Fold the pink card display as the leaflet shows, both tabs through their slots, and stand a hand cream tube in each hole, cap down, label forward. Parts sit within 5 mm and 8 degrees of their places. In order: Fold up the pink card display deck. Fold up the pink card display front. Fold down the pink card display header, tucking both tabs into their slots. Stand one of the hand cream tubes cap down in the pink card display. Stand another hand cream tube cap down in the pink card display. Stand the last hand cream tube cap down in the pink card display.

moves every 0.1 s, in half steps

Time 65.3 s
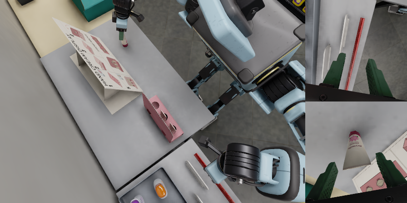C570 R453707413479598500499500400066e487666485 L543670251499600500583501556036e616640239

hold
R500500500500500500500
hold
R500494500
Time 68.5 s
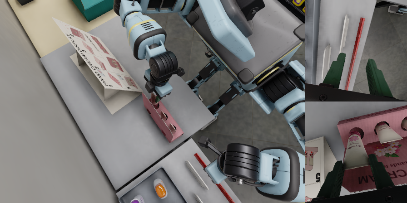C570 R493692320484598489556500417043e470641395 L543670251499600500583501556036e616640239

R498532492
R499538498
R500538500
R502536501
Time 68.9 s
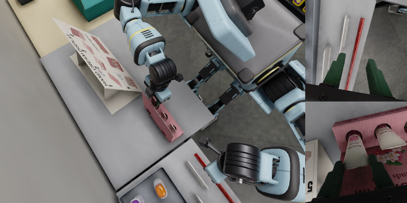C570 R493700319484598489557500418043e469645394 L543670251499600500583501556036e616640239

R501532502e498510499
R501528502e498506501
R500518500
hold
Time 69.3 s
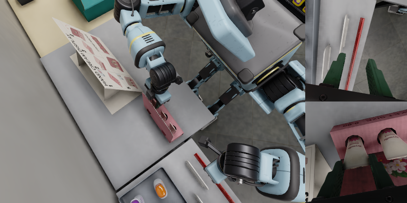C570 R493706319484598489557500418043e469647394 L543670251499600500583501556036e616640239

R500502500
hold
hold
R500500500500500500513
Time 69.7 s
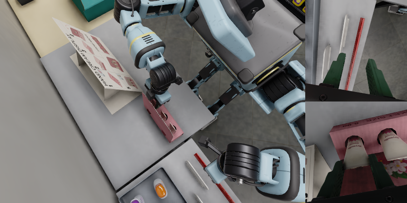C570 R493706319484598489557500418043e469647394 L543670251499600500583501556036e616640239

hold
hold
hold
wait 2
R507472504500500500510
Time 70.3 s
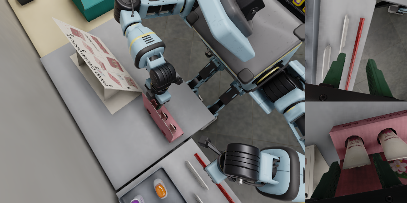C570 R493706319484598489557500417056e469647394 L543670251500600500583501556036e616640239

R518444512
R538438527
R557444541
R564446547
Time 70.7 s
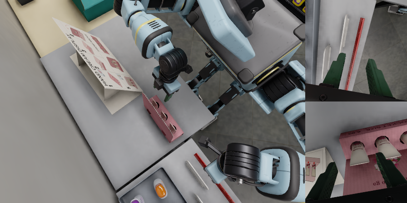C570 R503692326484598488557500417066e470640396 L543670251499600500583501556036e616640239

R562450543e515458510
R538472527
R513492509
hold
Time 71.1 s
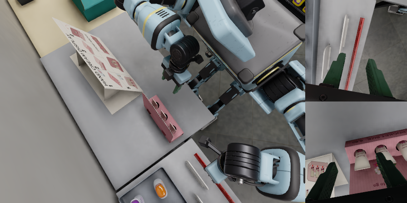C570 R509687330484598488556500417066e472634398 L543670251499600500583501556036e616640239

hold
hold
hold
hold
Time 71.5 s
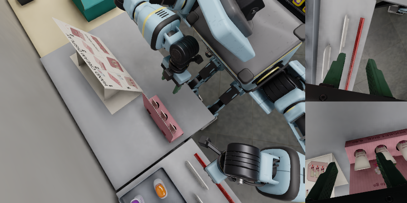C570 R509687330484598489556500417066e472634398 L543670251499600500583501556036e616640239

hold
hold
hold
hold
